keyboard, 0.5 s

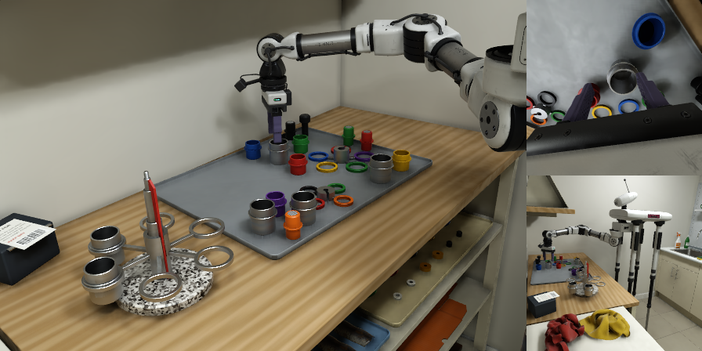R 8 447 1255, -1 100 -1, -16 1 99, 67. Base. Camera 541, -2 41 91, 100 5 0

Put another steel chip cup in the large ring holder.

> d7 f2 w12
